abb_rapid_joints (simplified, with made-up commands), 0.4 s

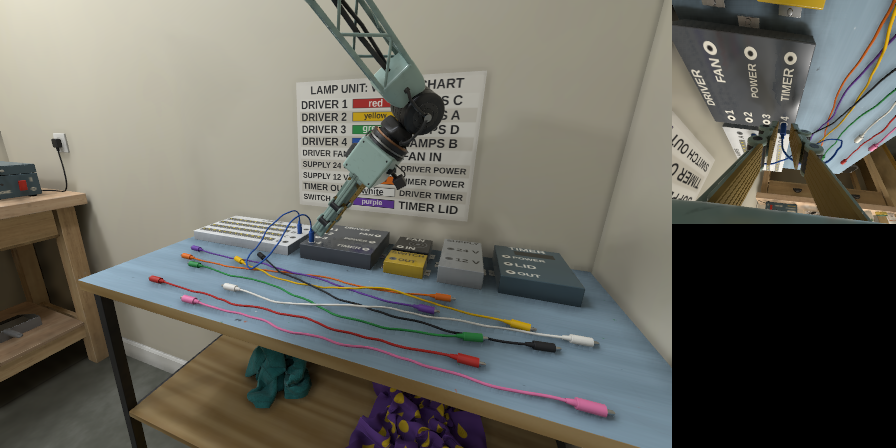R joints 33 61 66 31 77 -136, 858 -341 932, 0 60 -80, -100 2 1, 23. Torso joints 145. Camera 185 -648 1155, 89 36 -29, 38 -92 0
MoveAbsJ [33.4,60.8,66.5,31.3,77.4,-135.8], v10, fine, tool0;
g_MoveTo 23.4;
Set_torso [144.6];

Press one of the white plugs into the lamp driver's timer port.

MoveAbsJ [35.3,56.7,64.9,31.2,84.9,-109.5], v300, fine, tool0;
